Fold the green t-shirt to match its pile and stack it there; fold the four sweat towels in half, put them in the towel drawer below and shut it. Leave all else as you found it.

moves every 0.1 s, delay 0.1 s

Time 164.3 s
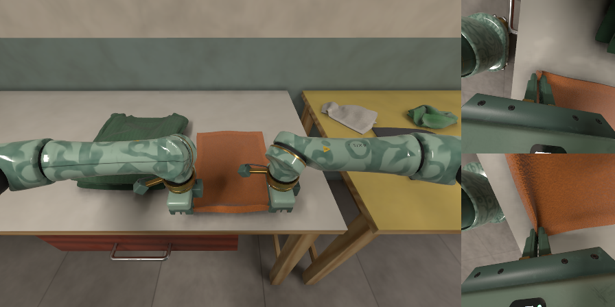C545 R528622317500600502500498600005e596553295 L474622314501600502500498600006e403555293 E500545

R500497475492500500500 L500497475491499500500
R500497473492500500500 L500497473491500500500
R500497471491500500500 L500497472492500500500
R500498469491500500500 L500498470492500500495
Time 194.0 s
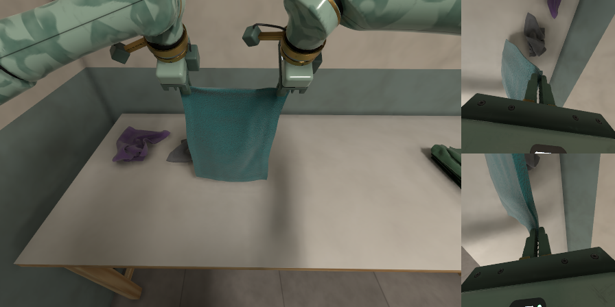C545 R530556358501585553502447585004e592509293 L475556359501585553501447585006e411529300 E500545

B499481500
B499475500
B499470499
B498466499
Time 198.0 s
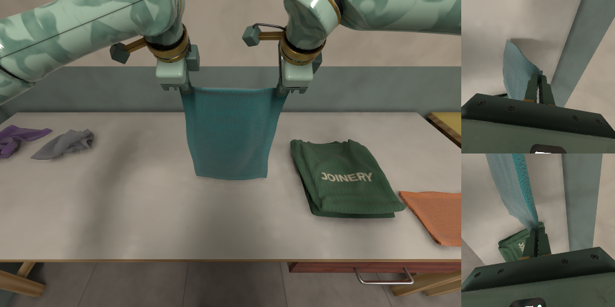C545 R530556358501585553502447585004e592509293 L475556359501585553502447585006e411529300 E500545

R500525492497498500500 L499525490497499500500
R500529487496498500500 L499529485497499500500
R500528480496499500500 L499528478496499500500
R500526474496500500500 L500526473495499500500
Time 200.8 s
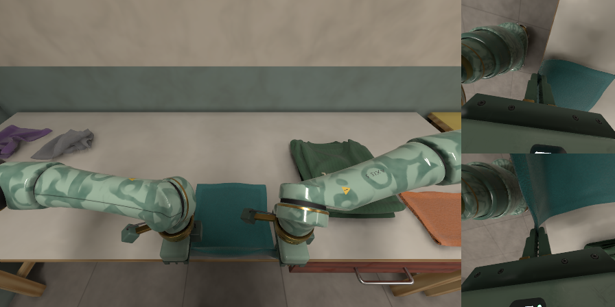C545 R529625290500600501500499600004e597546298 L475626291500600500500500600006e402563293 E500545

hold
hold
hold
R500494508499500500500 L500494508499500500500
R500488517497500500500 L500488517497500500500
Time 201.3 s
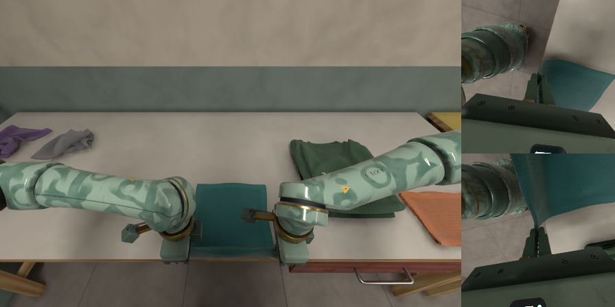C545 R529626291500600500500500600004e597546298 L475626291500600500500500600006e402563293 E500545

R500486525496500500500 L499485526496500500500
R499486531496500500500 L499485531496500499500e502491503
R499488534495500500500 L499488533496500499500e503495503
R499493533495500500500 L499493534496500500500
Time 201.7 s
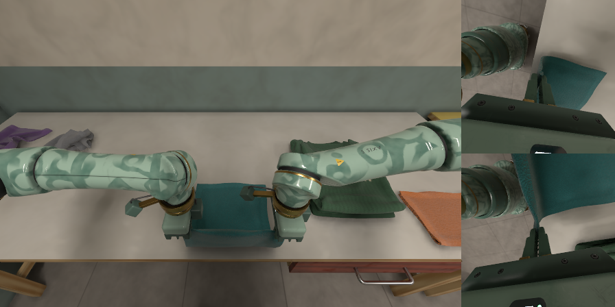C545 R529620301500600495500505600004e597542298 L475620301500600495500505600006e402558294 E500545

R500498533496500501500 L499497534496500500500
R500502533497500501500 L499502533497500500500
R500508533498500500500 L499509533498500500500
R499514533498500500500 L499515533498500500500
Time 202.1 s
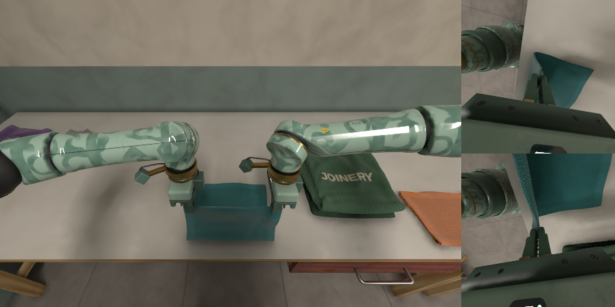C545 R529619314500599489500511599004e594541299 L474618314500599489500511599006e406557297 E500545

R500520532498500500500 L499519532498500500500
R500523531498500500500 L499522531499500500500
R500523529 L499523529
R500523527 L499524527500500500500
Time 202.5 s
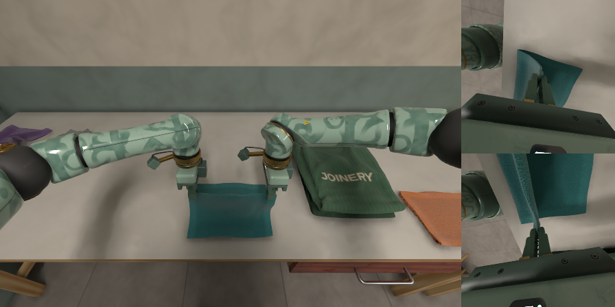C545 R529627330500599484500516599004e586546302 L474627330500599485500515599006e413562299 E500545

R501525525 L499525526
R501527524 L499527526
R500529524 L499528525
R500530522 L499529522
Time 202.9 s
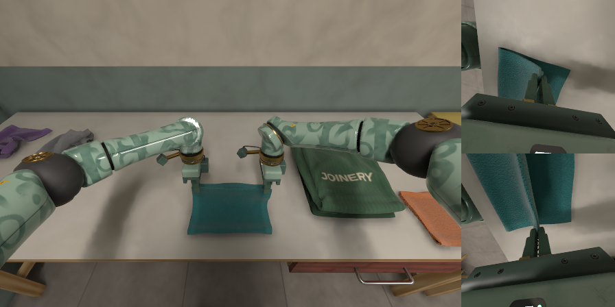C545 R529637342499599484500516599004e576554304 L474638342500599483501517599006e424568300 E500545

R500524516 L499524516502500501500
R500517510 L499517511
R501509505 L499509506
hold
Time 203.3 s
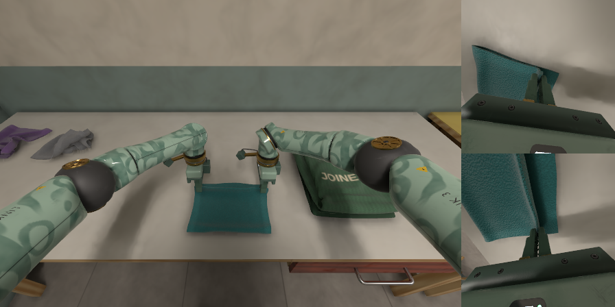C545 R528647349499599484500516599004e565562303 L474647349500599484500516599006e437572299 E500545

hold
hold
R500499502502500500540 L500499503502500500540
R500499506503500500540 L500499506504500500500
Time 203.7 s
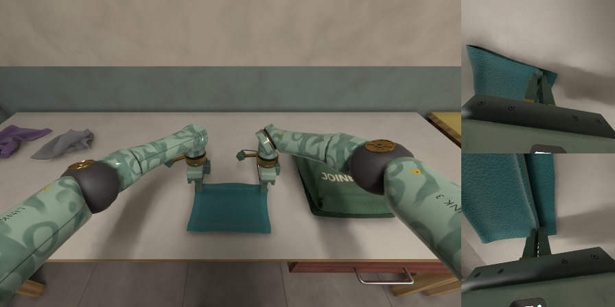C545 R529649350500599485500515599004e564563303 L474649350500599484500516599006e438572300 E500545

R500499507504500500528 L500498507505500500500
R500499506505500500500 L500499506505500500500
R500498507505500500500 L500499506505500500500
R500498506504500500500 L500499506504500500500
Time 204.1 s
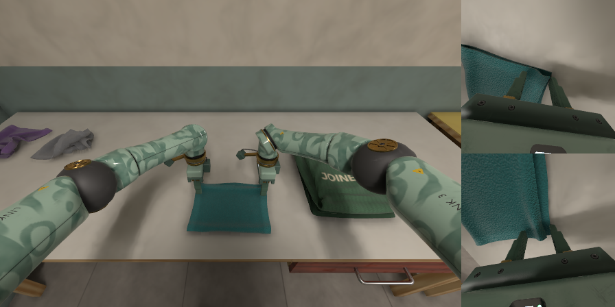C545 R529648353500600491500509600047e565562303 L474648353500600491500509600046e436572299 E500545

R499499504 L500499504
R500499501501500500500 L500499501501500500500
hold
hold
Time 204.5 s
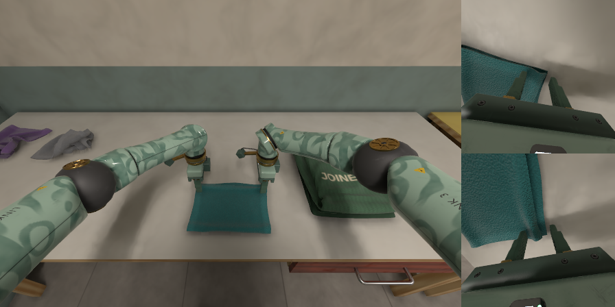C545 R528648355500600494500506600047e565562303 L474648355500600494500506600046e435572300 E500545

R501491499501500500500 L499491499501500500500
R502482498502500499500 L498481498502500500500
R504474496503500500500 L495473496503500500500
R506470494503500500500 L493470494503500500500
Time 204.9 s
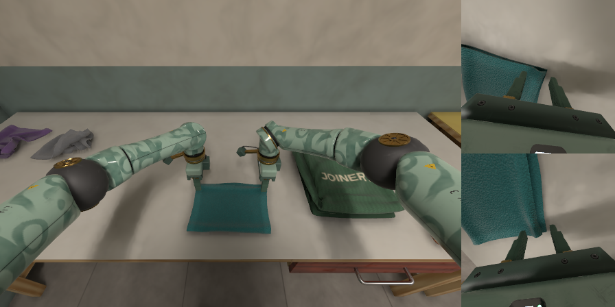C545 R529645355500600496500504600047e569559304 L474646355500600496500504600046e431570300 E500545

R508470493502500500500 L491471493502500500500
R509474491501500500500 L490474493
R510476488 L488476492
R511477485 L486477491
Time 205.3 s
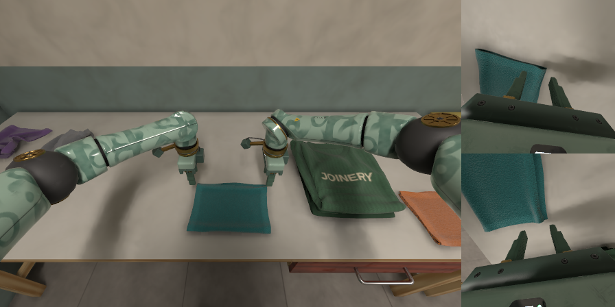C545 R532632352500600500500500600047e579550304 L470632352500600500500500600046e420565300 E500545

R512478481 L484478490
R513479478 L483479490
R515481475 L481481489
R516482473 L479482488
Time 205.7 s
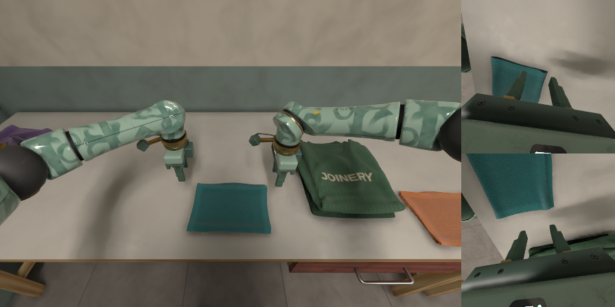C545 R537622344500600501500499600047e590542301 L463622348500600501500499600046e410560298 E500545

R517484470 L477483487
R518486468 L476486486
R519488465 L474488486
R520490464 L473490486
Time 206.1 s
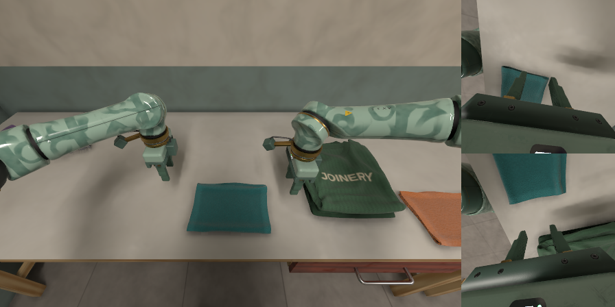C545 R545615331500600501500499600047e603536294 L453615343500600501500499600046e399556293 E500545

R516494470 L478494489
R511497479 L484497492
R506499489 L492499496
hold
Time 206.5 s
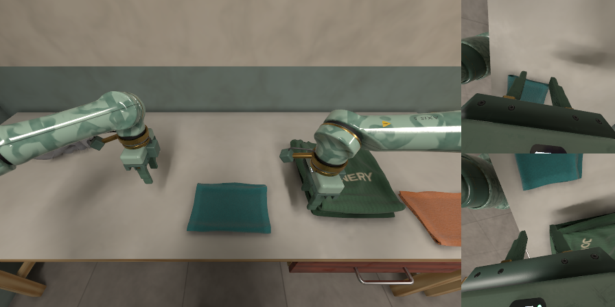C545 R552612319500600501500499600047e612534287 L443613339500600501500499600046e390554287 E500545

hold
L500499499
hold
B500503500
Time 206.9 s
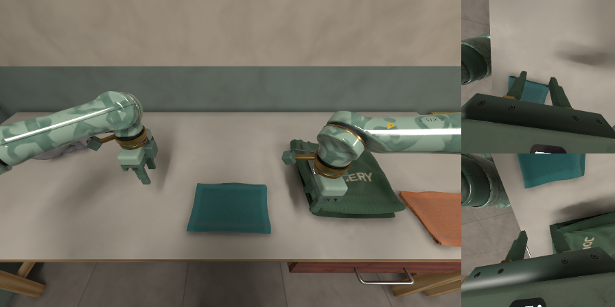C545 R552612318500600500500500600047e613534286 L442612338500600500500500600046e390554287 E500545

L500500500 B501509500
B502517500
B503523500
B504529500
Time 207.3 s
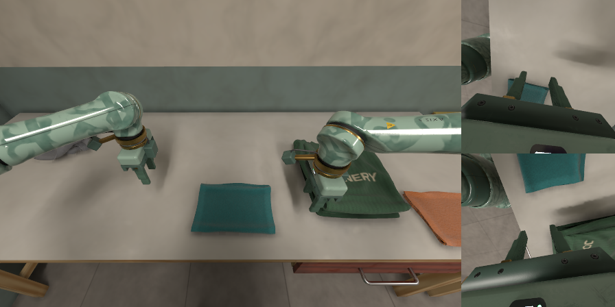C545 R552612318500600500500500600047e612534287 L442612338499600500500500600046e389554287 E500545

B505535500
B506541500
B506546500
B507551500
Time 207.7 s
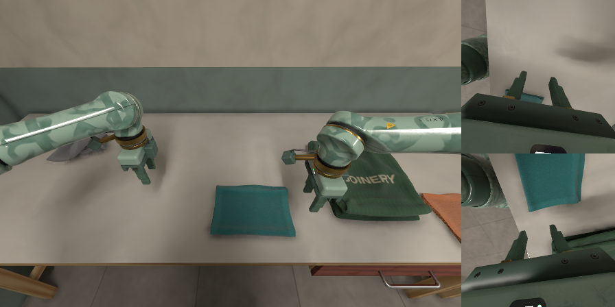C545 R552612318500600500500500600047e615534286 L442612338499600500500500600046e392554287 E500545

B507555500
B508558500
B508561500
B508563500
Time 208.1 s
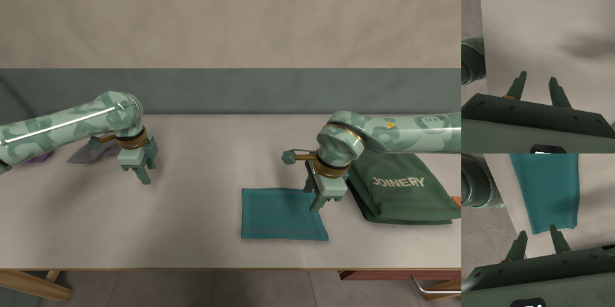C545 R552612318500600500500500600047e616534286 L442612338500600500500500600046e393554287 E500545

B508565500
B509566500
B509566500
B509565500
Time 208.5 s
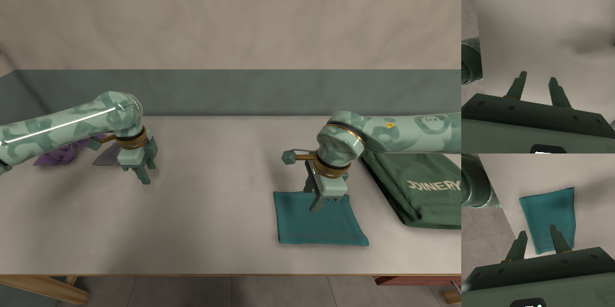C545 R552612318500600500500500600047e617534286 L442612338500600500500500600046e394554287 E500545

B508564500
B508562500
B508559500
B508556500
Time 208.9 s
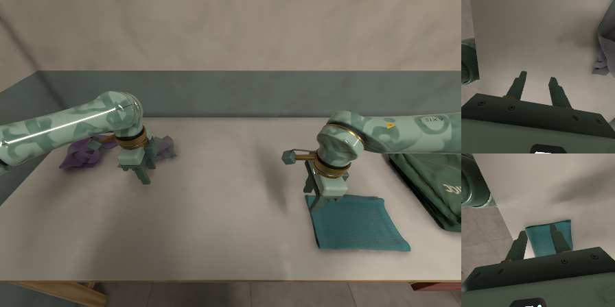C545 R552612318500600500500500600047e613534286 L442612338500600500500500600046e390554287 E500545

B507552500
R501500499 B506548500
B506543500
B505537500
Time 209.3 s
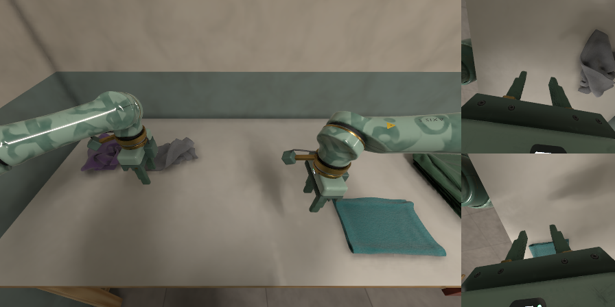C545 R552612318500600500500500600047e616534286 L442613338500600500500500600046e393554287 E500545

B504531500
B503525500
B503519500
B502512500
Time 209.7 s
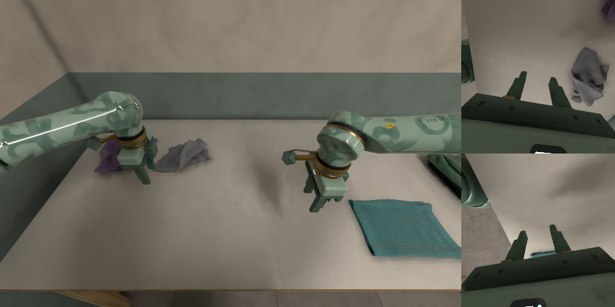C545 R552612318500600500500500600047e613534286 L442613338500600500500500600046e390554287 E500545

B501506500
hold
hold
hold
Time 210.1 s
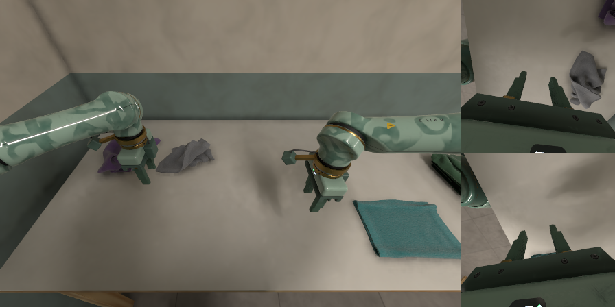C545 R552612318500600500500500600047e613534286 L442612338500600500500500600046e390554287 E500545

hold
E501500
E514498
E538494
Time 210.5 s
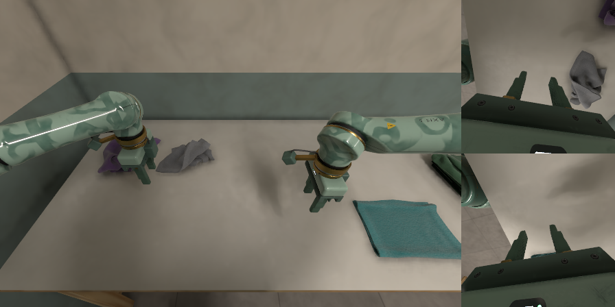C545 R552612318500600500501500600047e613534286 L443612338500600500501500600046e390554287 E500545

E562490
E569488
E554491
hold
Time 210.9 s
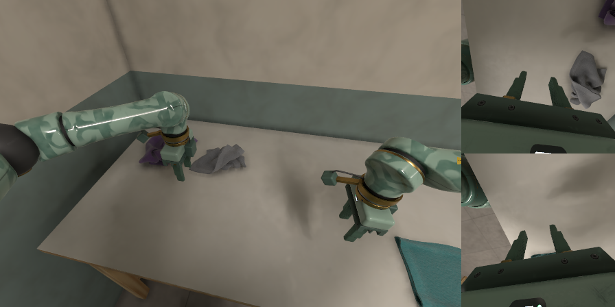C543 R572613302500600500524500597047e624535257 L471613348500600500525500597046e407555311 E514543

hold
hold
hold
hold
hold
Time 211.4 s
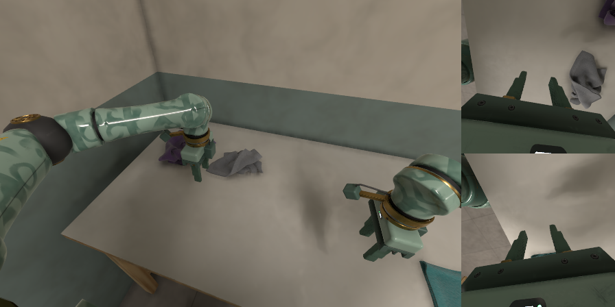C542 R577614297500600500531500595047e625535248 L479614350500600500531500595046e414555318 E518542

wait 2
R500499500e501501500 L500499499e499501501
Re502503499 L500498499e499503502
R500499499e502506499 Le498505503
Re503507499 Le498506503
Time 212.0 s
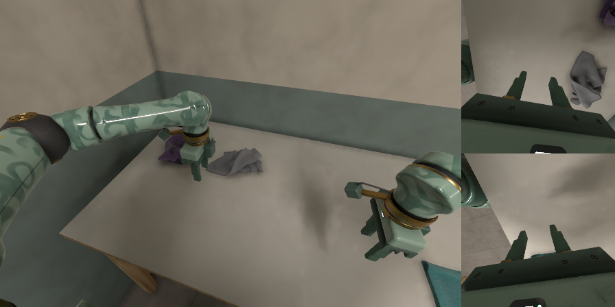C542 R577611296500600500531500595047e626534247 L479611349500600500531500595046e413554318 E518542

R500498499e503508499 Le498507504
Re503509500 Le498508505
Re503510500 L500499500e498509505
Re503511500 Le498509505
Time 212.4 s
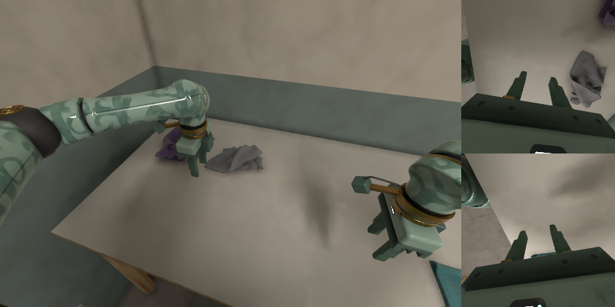C542 R576604293500600500531500595047e626530244 L478604347500600501531500595046e411549317 E518542

R500499500e503511500 Le498509505
Re503511500 L501499499e499509505
Re503510501 Le499508505
Re503511501 L500500499e498508505
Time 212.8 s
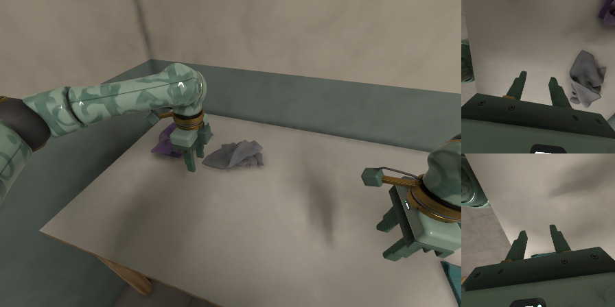C542 R576596291500600500531500595047e627527241 L477596344500600501532500595046e410546316 E518542

Re503512501 Le498508505
R500500500e502510501 Le499507504
Re501507501 Le500506503
Re501505501 L500500499e500504502
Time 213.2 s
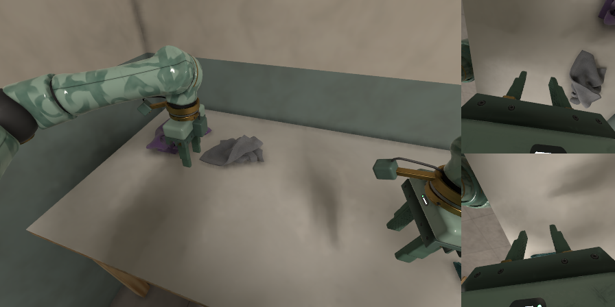C542 R574588287500600500531500595047e627524238 L476588341499600501531500595046e408541315 E518542

R499501499e500504501 Le500503502
hold
R500500500
hold
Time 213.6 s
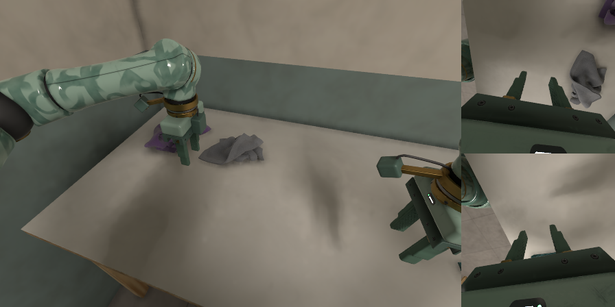C542 R574585286500600500531500595047e627523237 L476585340499600501531500595046e408539314 E518542

hold
hold
L501502509500500499496
L501504518501500499500
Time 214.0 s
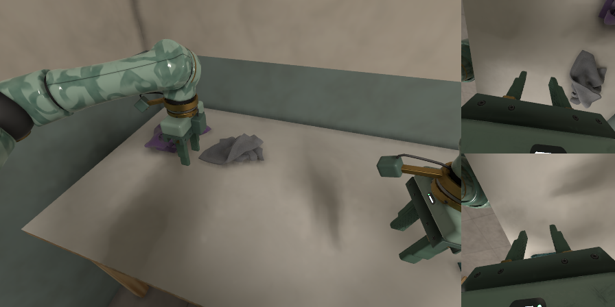C542 R574585286500600500531500595047e627523237 L476585340499600501531500595046e408539314 E518542

L502507527503500499500
L502507535504500499500
L502508537504500499500
L502508537504500498500
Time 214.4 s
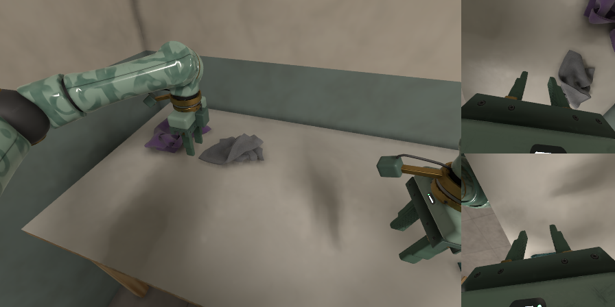C542 R574585286500600500531500595047e627523237 L477588353501600504531496595042e411542316 E518542

L503508537504500498500
L502508538504500499500
L502508538505500499500
L502507536505500499500
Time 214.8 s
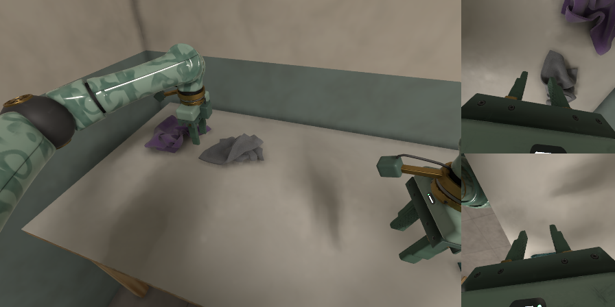C542 R574585286500600500531500595047e627523237 L478592369503600508531491595042e419546319 E518542

L502505529504500499500
L502503520503500499500
L501501510
L500500503
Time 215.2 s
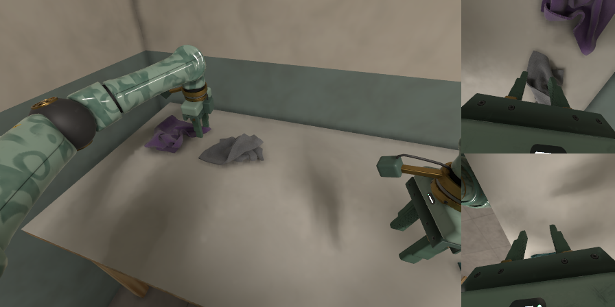C542 R574585286500600500531500595047e627523237 L479594380504599512531488594042e427548320 E518542

hold
hold
L499508500499500500500
L499518500498500500500
L499528500497500501500
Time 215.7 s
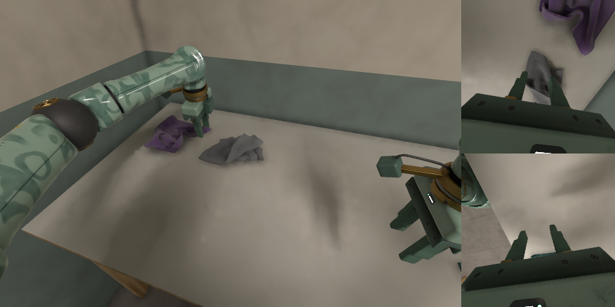C542 R574585286500600500531500595047e627523237 L479595381505599512531487594042e427549321 E518542

L499534499497500502500
L499537499496500502500
L498535500496500501500
L498528500497500501500
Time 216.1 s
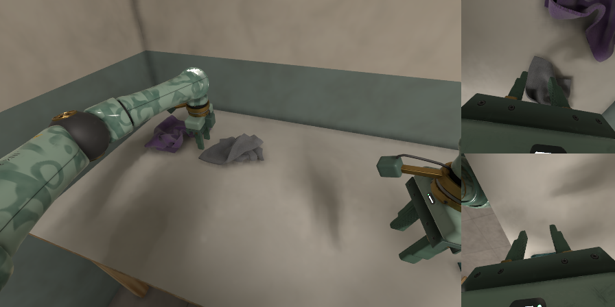C542 R574585286500600500531500595047e627523237 L479610381502600506531493595042e432555320 E518542

L499519499
L500509499
L500502499500500500500
L500499500
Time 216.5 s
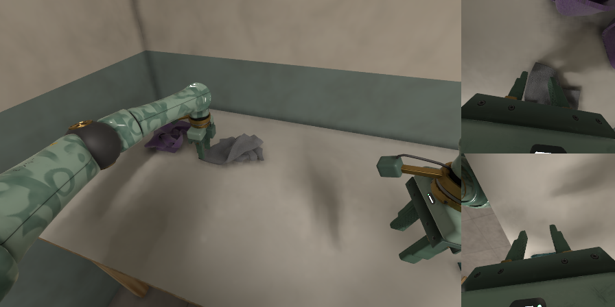C542 R574585286500600500531500595047e627523237 L478620381501600503531497595042e435559320 E518542

L500499500
L500500500
L499503499
L499507499
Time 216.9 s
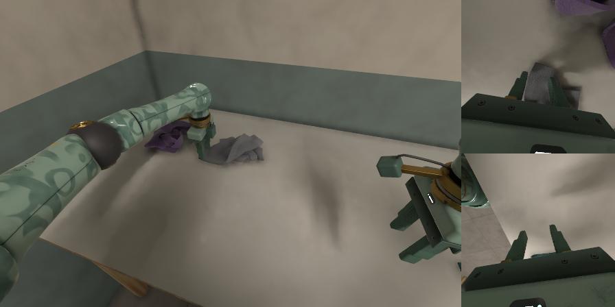C542 R574585286500600500531500595047e627523237 L478620381501600503531497595042e435559320 E518542

L499509499
L499510499
L498510499
L498508499
